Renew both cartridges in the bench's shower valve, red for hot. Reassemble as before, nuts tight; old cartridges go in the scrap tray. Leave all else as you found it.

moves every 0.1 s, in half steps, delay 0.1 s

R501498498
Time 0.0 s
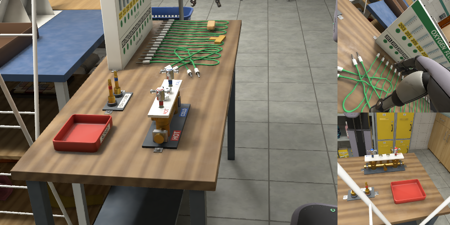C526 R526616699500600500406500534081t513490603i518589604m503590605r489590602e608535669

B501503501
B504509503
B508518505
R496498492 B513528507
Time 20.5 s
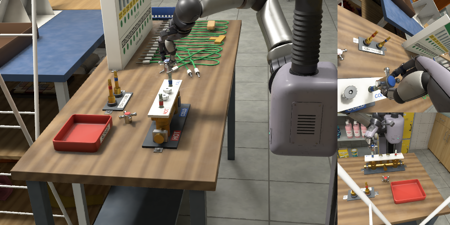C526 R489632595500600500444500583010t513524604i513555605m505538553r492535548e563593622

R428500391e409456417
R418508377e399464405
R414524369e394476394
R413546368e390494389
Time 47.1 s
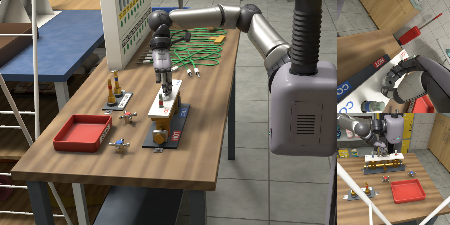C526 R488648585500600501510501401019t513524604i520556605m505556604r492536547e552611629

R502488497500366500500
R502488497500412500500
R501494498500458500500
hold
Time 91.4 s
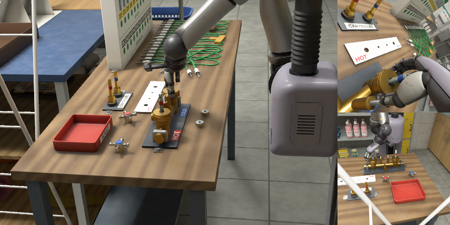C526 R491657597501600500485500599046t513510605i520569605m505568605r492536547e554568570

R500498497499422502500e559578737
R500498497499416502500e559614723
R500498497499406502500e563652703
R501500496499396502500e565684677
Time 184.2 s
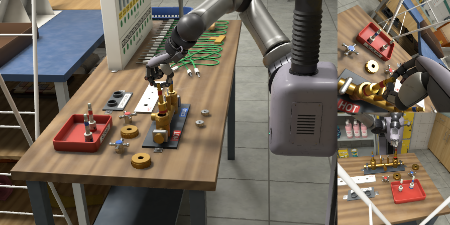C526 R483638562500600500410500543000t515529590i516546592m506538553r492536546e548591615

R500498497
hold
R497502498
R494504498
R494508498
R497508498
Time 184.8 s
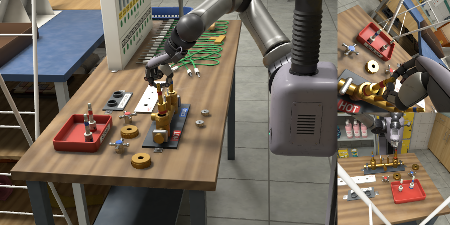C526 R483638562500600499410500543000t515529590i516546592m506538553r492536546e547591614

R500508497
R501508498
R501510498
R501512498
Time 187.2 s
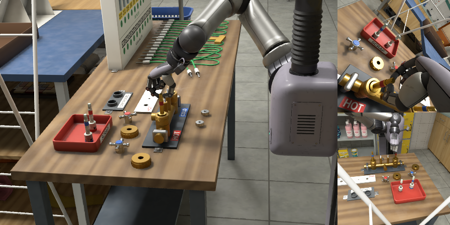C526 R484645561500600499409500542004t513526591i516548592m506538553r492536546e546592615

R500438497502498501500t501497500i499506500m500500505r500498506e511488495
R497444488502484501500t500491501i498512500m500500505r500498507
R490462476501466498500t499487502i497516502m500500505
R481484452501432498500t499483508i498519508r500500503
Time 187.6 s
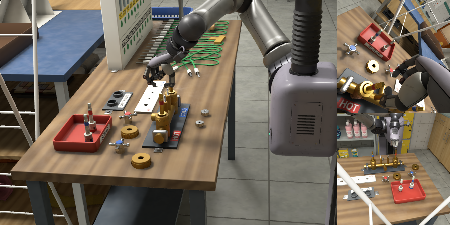C526 R484636561499600500408500538019t514517591i514559592m506538558r492534553e548591615

R471504430500400500500i499514507m500499503
R464530413500376500500i500507505e457552516
R462556406499364502500t500497502r500500501e437568512
R460584405497360500500e418582500
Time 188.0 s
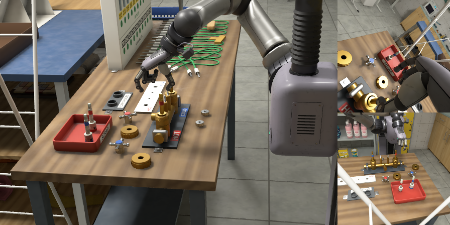C526 R479637549501600501402501482042t513502599i513577600m506537562r492534555e542598617

R460604405497358500500e406592484
R461612408497364500500e395602464
R464608413497374500500e397604448
R473586431496402502500
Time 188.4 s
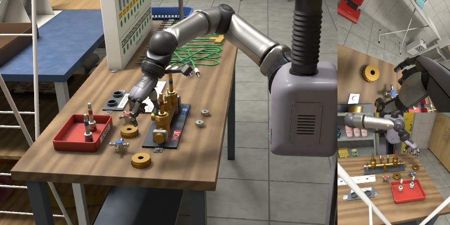C526 R472654534501600501446501416042t513502599i513577600m506536562r492534555e525614612

R484560454496434502500
R495532476499466502500
hold
hold
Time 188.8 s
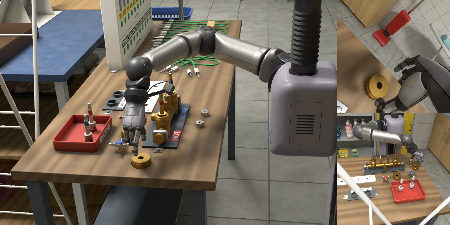C526 R469664526501600499480500402042t513502599i513577600m506536562r492534555e518621607

hold
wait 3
Rt500499501i501502501m499500504
Rt500495503i503506504m499504519
Rt501492504i505509504m499523536
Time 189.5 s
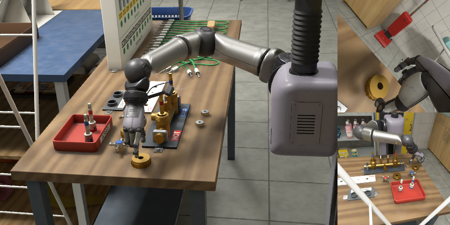C526 R469664526500600500482500402044t513501600i513578601m505536564r492534555e518621606

Rt501490503i505507503m500544538
Rt501493501i505506501m499547524
Rt499496500i503503500m502533507
Rm501516500
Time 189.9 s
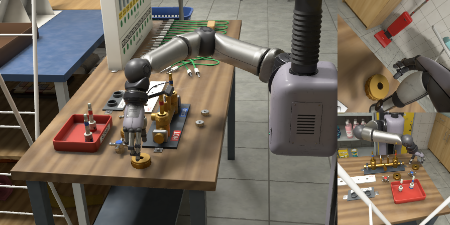C526 R469664526500600500482500402077t514491604i519588604m504574605r492534555e518621606

hold
hold
R501504498500490500500t500504501i500493501m500495500
R500510497500482500500t500512501i500492501m500488500
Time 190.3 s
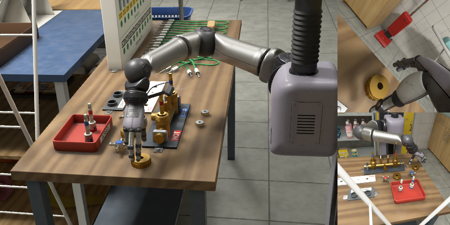C526 R469664526500600500482500402081t513489603i520589604m505589605r492534555e518621606

R500526497t500508501i500493501
R500540497500490500500t500506500i500495500m500495500
R501544498t500501500i500499500
R501536498t500506501i500497500m500498500r500500499
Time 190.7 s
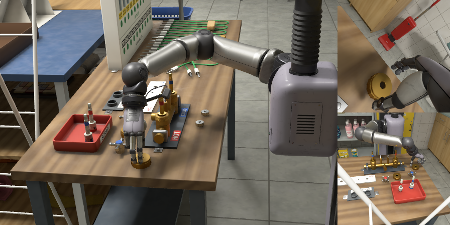C526 R469668526501600500490500401068t513499604i520580605m505578605r492534555e517624605

R501522498t500502500i500498500m500498500r499500500
Rt500507501i500497501m500497500r500500499
Rt500512500i500494501m500494500r500500498
Rt500501500i500499500m500499500r501500500
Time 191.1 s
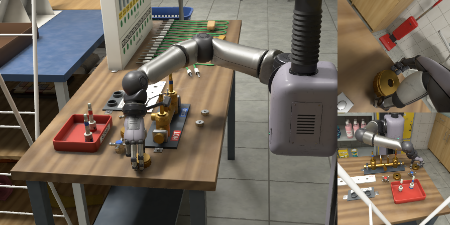C526 R469673526501600500491500400062t513503605i520577606m505577605r491534555e516626605

Rt500503500i500498500m500497500r500500499
Rt500510499i499494499m500493499r500500498
Rt501515499i499491500m500491499
Rt501513498i499492499r500500498
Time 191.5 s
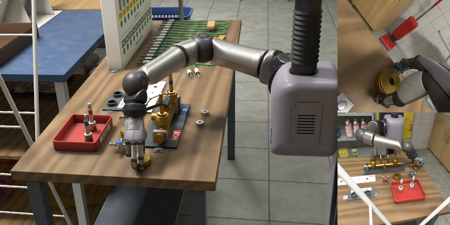C526 R469673526501600500491500400051t513510605i520573606m505572605r492534553e516626605

Rt501515497i500490499m500490498r500500498
Rt501516497m500490498r500500498
Ri500490499m500490498r500500498
Rr500500498
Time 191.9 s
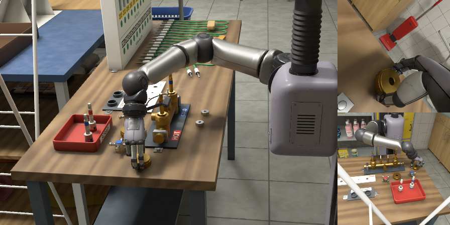C526 R469673526501600500490500400047t513511605i520570605m505570605r492534550e516626605

Rr500500498
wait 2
R501488498i499492500m500491499r500501499
R501474498
R501448498e503484500
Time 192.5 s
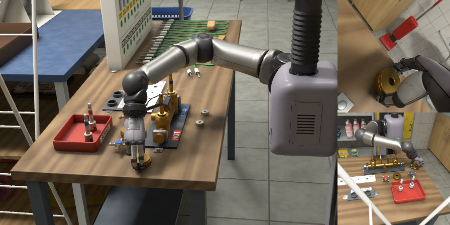C526 R469673526501600500491500400047t513510605i520570605m505569605r492534548e516626605

R503426500499498502500e502476497
R506406509500488500500t500517497r500501499e506474499
R511394523500472500500
R520390544502444501500
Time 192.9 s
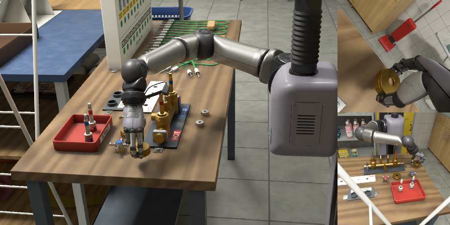C526 R469662526500600499492499400047t513510605i520570606m505570605r492535547e517622605

R529390563500416500500
R536394580500394500500e490484476
R540404588500382500500
R538430581500392500500e491474471
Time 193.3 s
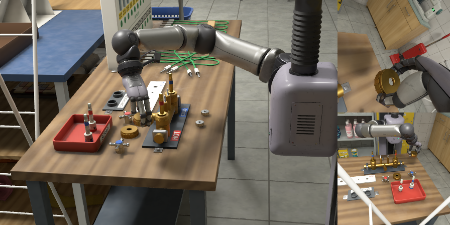C526 R473644536500600500533500406047t513510604i520570606m505570605r492536547e517618603

R531456567501410498500e500462476
R526474556501426498500e506460485
R523484551501430498500e520434482
R524492549501430498500e538402475
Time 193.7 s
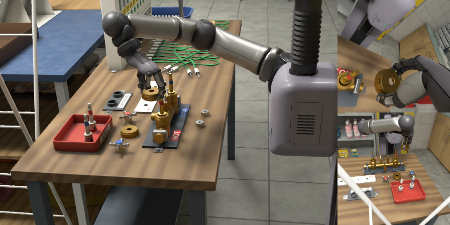C526 R479635549500600500579500439047t513510604i520570606m505570605r492536547e516613599

R524500552502430501500e551378460
R523508546500442500500e547400462
R516516536500458500500e531444478
R509518521500476500500
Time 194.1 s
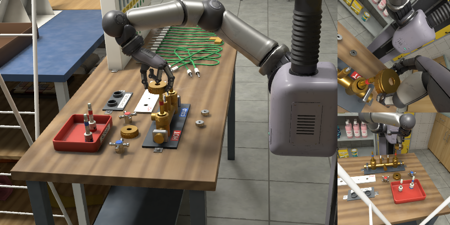C526 R482634557500600500597500475047t513511604i520570606m505570605r492536547e523596594

R503512510500488500500
hold
hold
hold
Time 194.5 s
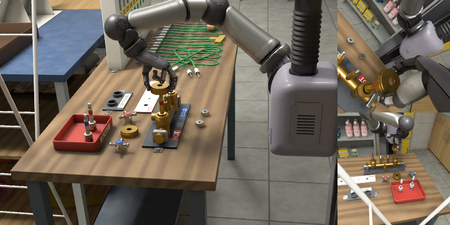C526 R483637560500600500599500485047t513511604i520570606m505570605r492536547e525593594

R501500498
R503504500t502517498i499491499
R503518500
R501530498
R501538498
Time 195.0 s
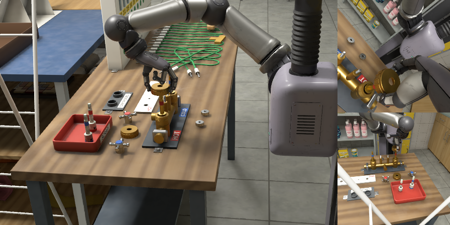C526 R484638561500600500599500485047t513510604i520570606m505569605r492536547e525594594

R501538498
R501534498
R501534498
R501538498
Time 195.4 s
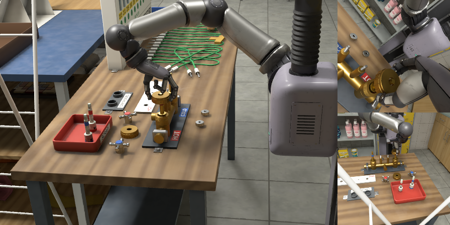C526 R483645561500600500599500485047t513510605i520570605m505569605r492536547e524596595

R501544498
R500542497
R500536497
R500526497
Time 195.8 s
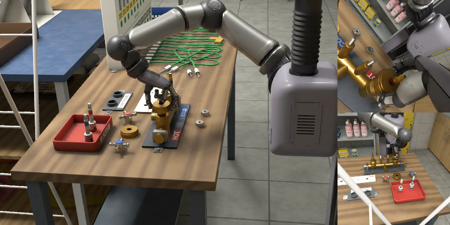C526 R483652561500600500599500485047t513510605i520570605m505569605r492536547e523598596

R501518498t500518498m500491498
R501510498
hold
hold
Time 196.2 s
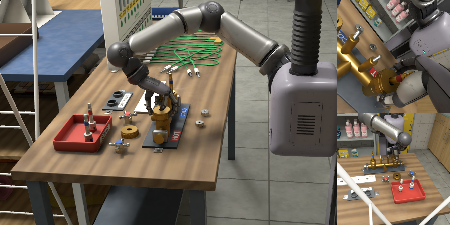C526 R483656560500600500599500485047t513510605i520570605m505569605r492536547e522599596

R500498500502550501500
R500500500502600501500
R502500501500638500500
R502498501500650500500
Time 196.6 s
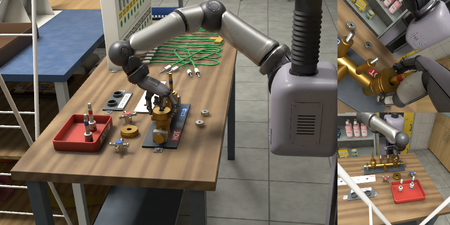C526 R483656560500600500593501463047t512510605i520570605m505570605r492536547e524599599

R502498501498652499500
R503498500500654500500
R503500500500652500500
R502500497500652500500
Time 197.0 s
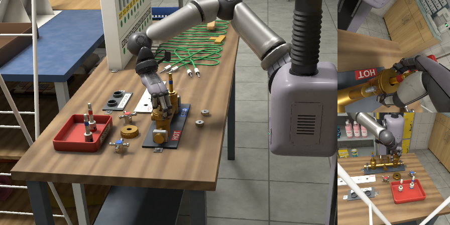C526 R483656561500600501520501402047t512510605i520570605m505570605r492536547e543592613

R502500497497652500500
R502498497499648502500
R503498500499618502500
R503498500500584500500t503518497
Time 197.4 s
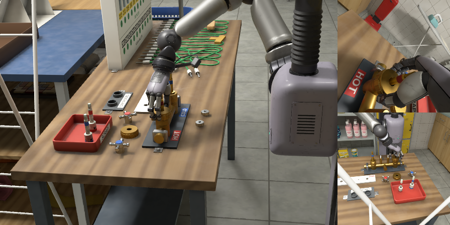C526 R484656561500600500445500416047t511510605i520569605m505569605r492536547e555582609

R503500500500556500500e524464446
R501500498501546498500e514486481
R501500498502544501500e509500504
R502500497500544500500e505504514
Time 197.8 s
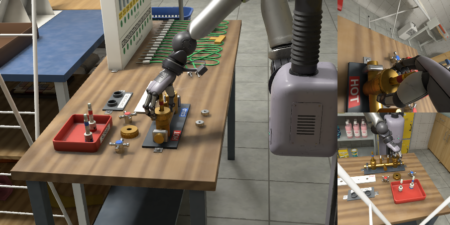C526 R484656561500600500415500447047t512511605i520570605m505570605r492536547e561574598

R502500497500546500500e501504508
R502500497500556500500e499498494
R500498497500566500500e495490476
R500498497502574501500t504517498e490482459
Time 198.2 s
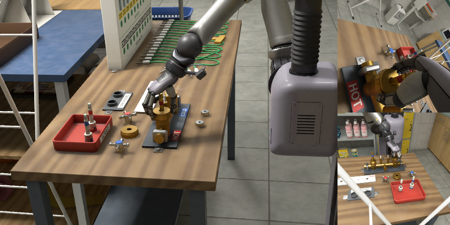C526 R484656561500600500404500472047t512511605i520570605m505570605r492536547e562574600

R500498497500582500500e486478441
R500500497500604500500e466484438
R501500496500628500500e436500452
R499500494500646500500e406520467
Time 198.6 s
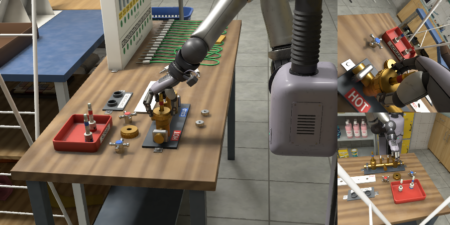C526 R484656561500600500402500519047t514510605i520570605m505569605r492536547e560571591

R498500496502640501500t501512499i499494500m500493499e407522458
R500500497502596501500t500504500i500498500m500498500
R500498497500538500500t501500500i500502500m500501500
R501494498498462499500t501499500i500503500m500503500e515506541
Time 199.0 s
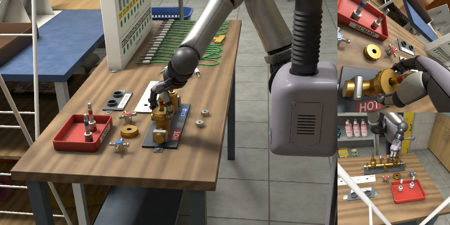C526 R484656560499600500443499582048t513509605i520570605m505569605r492536547e546573584

R500490500498404499500t501497500i500504500m500504500e533530612
R500486500500366500500t501496500i500504500m500504500e548552653
R500486500500354500500i500502500m500503500e545588673
R500488500500356500500t500497500m500501500r500499503e541606655
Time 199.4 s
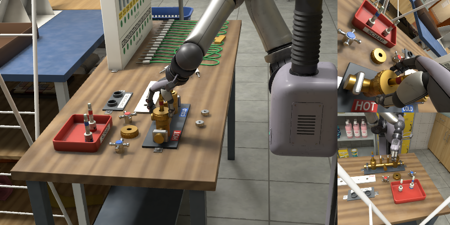C526 R484655560500600500416501554055t513507605i520574605m505574605r492536547e550577598

R501492498500362500500r500498505e532612629
R500494500499370502500t499499500r500498507e523596591
R498496499500374503500
R498498499500376503500r500500504
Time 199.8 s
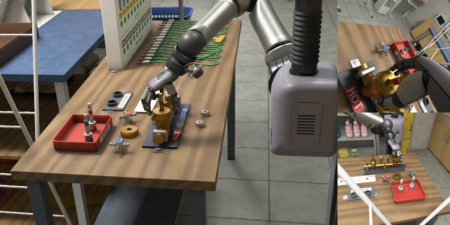C526 R484654560501600500403501475058t513504605i520575605m505575605r492534551e556594621

R498500499500376503500
R498500499499374502500
R498498499499366502500
R500498497500356500500e414536475
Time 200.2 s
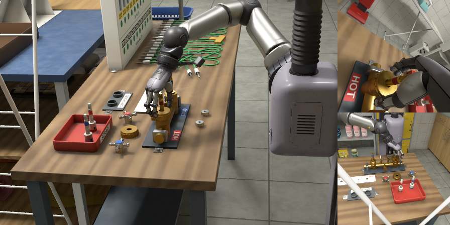C526 R484653561501600500452501412058t513504605i520575605m505575605r492534555e549608627

R501500496499350502500
R501504496497346500500
R501508498497346500500
R502510497498346499500e402516420
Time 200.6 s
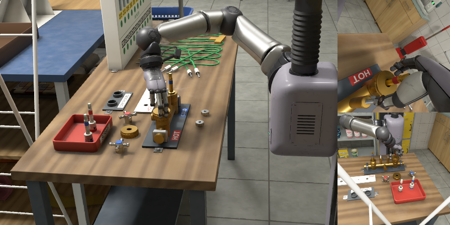C526 R484654561500600501526501403058t513504605i520575605m505575605r492534555e537611621

R502512497500348500500
R501512498500354500500t500501500i500497500m501497500e433492415
R501508498502394501500t500510500i500490500m501495500e460472432
R501502498503440500500i500495500e484470457
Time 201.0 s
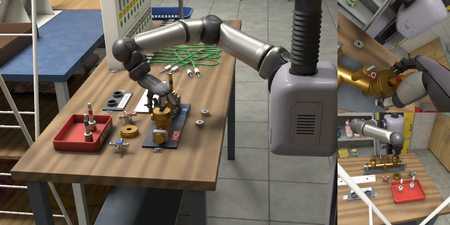C526 R484656560500600499592500460058t513504605i520574605m505574605r492534555e522613608

Ri500499500m500495500
Rt499497500i500501500m500495500
Rt500503500i500497500m500498500
Rt500510499i499493500m500495499r500500498
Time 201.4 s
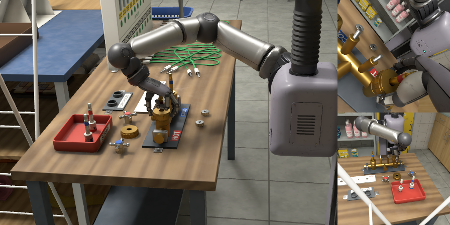C526 R484656560500600500599500485050t513508605i520571606m506570606r492534555e520609602

Rt501518497i499491499m500492498
Rr500500497
Rt501518497i499490499m500491498
R501498498500522500500r500500498
R501498498499570502500r500500498
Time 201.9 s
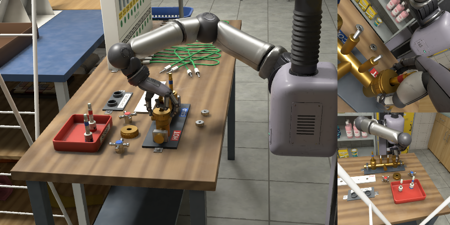C526 R484656560500600500599500485047t513510604i520569605m506569605r492534552e520609602

R501498498499614502500r500500498
R501498498500642500500
R501498498500650500500r500500498
R501498498500652500500
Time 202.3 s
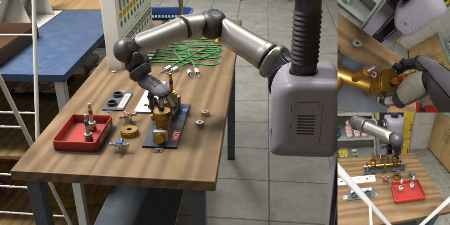C526 R484656561500600500578500437047t512510604i520569605m506569605r492534550e526608610

R501498498500652500500
R501498498500652500500r500501498e605478556
R500498497500650500500
R500498497499646502500
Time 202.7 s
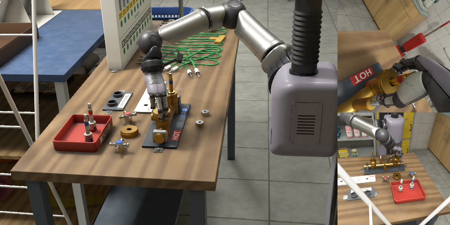C526 R484656561501600501488501401047t512510604i520569605m506570605r492534548e547604624

R500498497499638502500t502517498m499490498r500501499
R501498496499630502500
R501498496500622500500
R501498498500610500500e538366345
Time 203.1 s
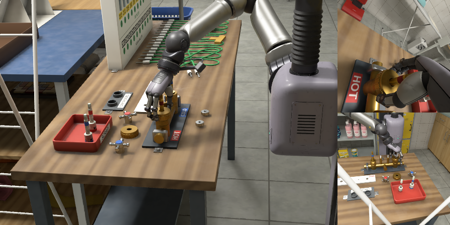C526 R484657560500600500426500433047t513509605i520569605m505569605r492535547e557591618

R502498501500594500500e521418382
R500498500499582502500e505460427
R500498500502574501500e495476445
R501498498502582501500e484480439
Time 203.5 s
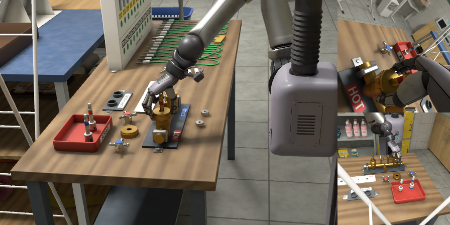C526 R484657560500600499401500485047t513510605i520569605m505569605r492536547e561573597

R501500498503606500500e461488445
R500500497500630500500e429506461
R498498499500646500500e403522470
R501498498500632500500t501511499i499495499m500495499e414522462
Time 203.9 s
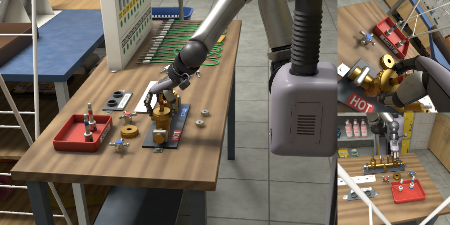C526 R484657560500600500409500542047t514510605i520569605m505569605r492536547e556571588

R501498498502588501500t500502500i500499500m500499500
R502496497503522500500t500499500i500502500m500502500
R501492498500448500500t500498500i500503500m500503500e520508554
R501488498498392499500t501497500i500504500m500504500e539532624
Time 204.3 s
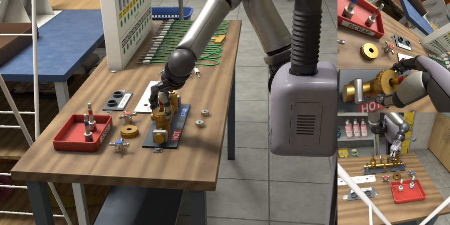C526 R483657560500600500447499585049t513508605i520570605m505570605r492536547e545573583

R501486498498360499500t500497500i500504500m500504500e549556661
R501488498500354500500t500497500e546588672
R501490498499358502500r500499504e539606654
R501492498499364502500t499499500r500498506e532608624
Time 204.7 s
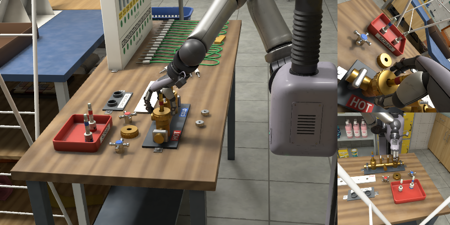C526 R484655560501600500405501530057t514505605i520574605m505574605r492536547e552581606

R500494500499370502500r500499507
R498496499500374503500
R498498499500376503500r500500503
R498498499500376503500
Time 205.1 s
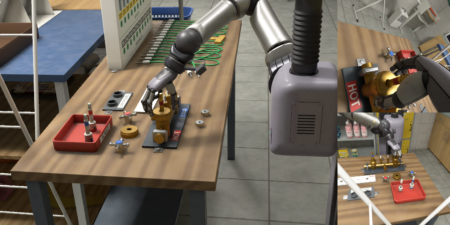C526 R484654560501600500416501446058t513504605i520574605m505574605r492534554e555601626

R500500500499372502500
R498498499500364500500
R500500497500354500500e409536472
R501500496499348502500
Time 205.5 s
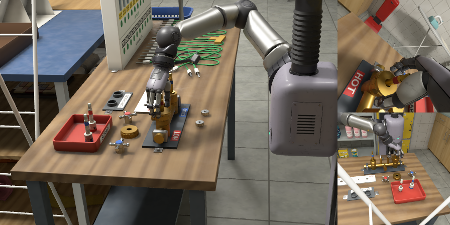C526 R484654561501600501465501406058t513504605i520574605m505574605r492534555e549608627

R501504496497346500500
R500508497497348500500
R501510496498348499500
R502512497500348500500
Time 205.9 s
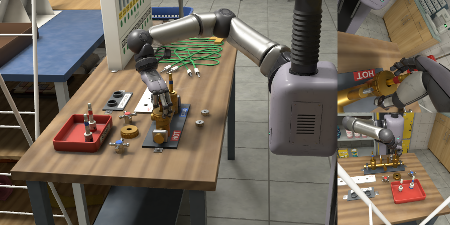C526 R483654561500600500551500414058t513504605i520574605m505574605r492534555e531612617

R502512497500360500500t500503500i500495500m500495500e439488417
R501506498500402500500t500510500e466478438
Ri500495500m500495500
R503498500502484501500t500503500i500495500m500495500
